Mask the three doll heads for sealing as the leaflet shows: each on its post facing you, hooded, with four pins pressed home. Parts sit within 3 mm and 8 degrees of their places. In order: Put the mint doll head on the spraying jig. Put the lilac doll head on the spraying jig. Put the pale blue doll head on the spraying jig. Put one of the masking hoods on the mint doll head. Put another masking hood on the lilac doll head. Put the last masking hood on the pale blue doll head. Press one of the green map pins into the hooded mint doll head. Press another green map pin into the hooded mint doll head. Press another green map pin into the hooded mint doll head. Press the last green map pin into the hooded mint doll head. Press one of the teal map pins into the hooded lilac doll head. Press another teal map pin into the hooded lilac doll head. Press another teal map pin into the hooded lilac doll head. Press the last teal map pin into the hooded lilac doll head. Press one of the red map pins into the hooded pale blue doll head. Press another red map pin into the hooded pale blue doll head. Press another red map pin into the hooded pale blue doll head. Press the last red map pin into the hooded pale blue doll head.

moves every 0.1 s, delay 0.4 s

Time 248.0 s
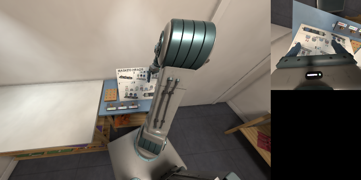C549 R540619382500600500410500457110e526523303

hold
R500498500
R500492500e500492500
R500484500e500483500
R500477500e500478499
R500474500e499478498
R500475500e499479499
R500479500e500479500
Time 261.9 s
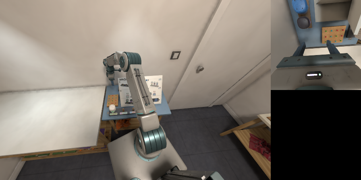C549 R448665425500600499510499400075e495571361

R506523502
R501514500
hold
hold
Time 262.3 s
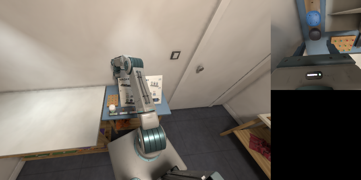C549 R460676434500600500511500401075e499580366

hold
R500507500
R500515500
R500521500
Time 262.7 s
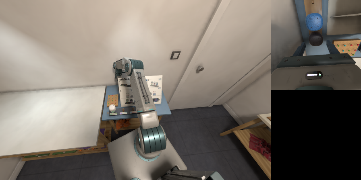C549 R461681435500600500511500401075e499582366

R500521500
R500519499
R499514500
R499508500
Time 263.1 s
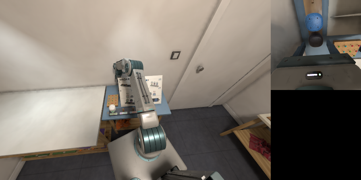C549 R461685434500600500511500401075e499585367

hold
hold
R500500500500500501484
R500500500
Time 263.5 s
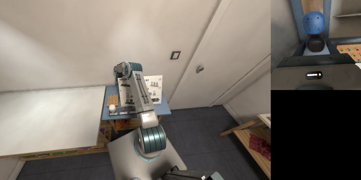C549 R461692434500600500511500401075e498589369

R501500500500500500500
hold
R500498500500500500497
R500489499
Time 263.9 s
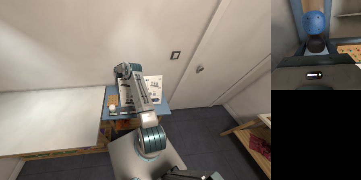C549 R461693435500600500511500401061e498589369

R497478498
R489466494
R481459488
R476459479
R475463470
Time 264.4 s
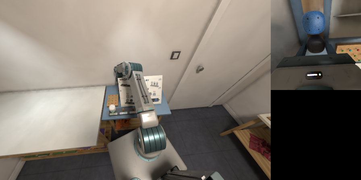C549 R461689434500600500511500401061e499586367

R479468462
R485472456500501500500
R493477451
R499481448e507463473
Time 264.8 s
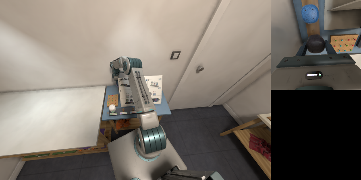C549 R452673428499600501511501401061e496572361

R506486447e510465473
R512491448e511467472
R518495449
R522500450499501499500
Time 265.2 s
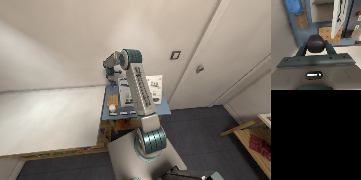C549 R447661405499600501510501400061e496555349

R526505452
R529510455
R532517459
R532523464
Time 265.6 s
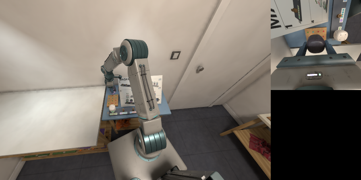C549 R452658386499600501510501400061e501541337

R528530472
R523535480
R514532489
R505523496
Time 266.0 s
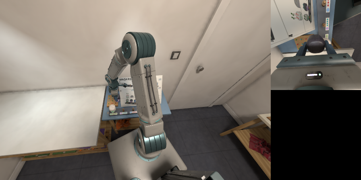C549 R464664366500600501509501400061e504536330

R501512499
R500504500500501500500
hold
hold
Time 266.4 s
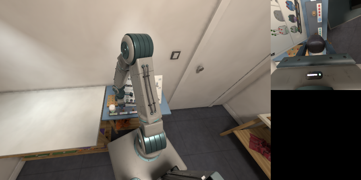C549 R473678359500600500509500400061e500540334

R499501501
R499502501
R499504500
R499505500
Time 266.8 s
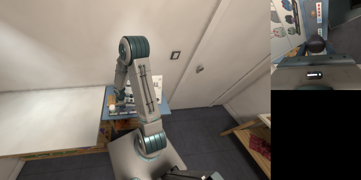C549 R473680359500600500508500400061e499541335

R499505500
R500505500
R500505500
R500505500
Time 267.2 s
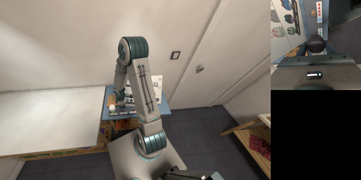C549 R472681359500600500508500400061e498542336

R500505500
R500505500
R500504500
hold
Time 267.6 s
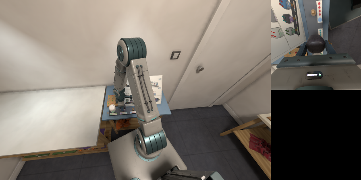C549 R472684359500600500508500400061e497543338

R500500500
hold
hold
hold
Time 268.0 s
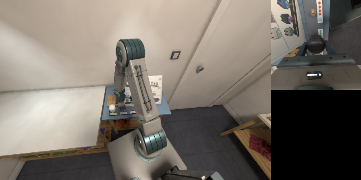C549 R472685359500600500508500400061e496544338

hold
hold
R500500500500500500514
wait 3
R500498500
R500489500
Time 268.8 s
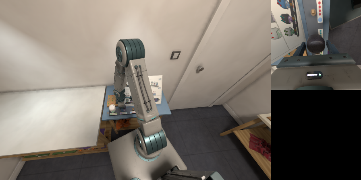C549 R472685359500600500508500400075e496544338

R499479501
R496467505
R491459512
R483461523
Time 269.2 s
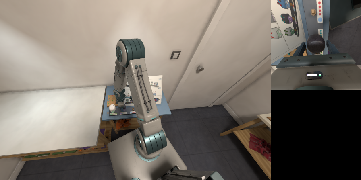C549 R472683359500600500508500400075e497543337

R476469531500499500500
R471477538
R470483541
R471488543
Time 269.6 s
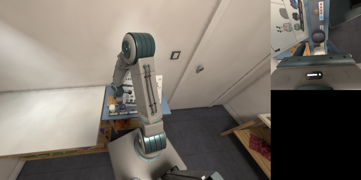C549 R468668365500600500508500400075e504536331

R472490545
R474492546
R477493547
R481495549500499500500
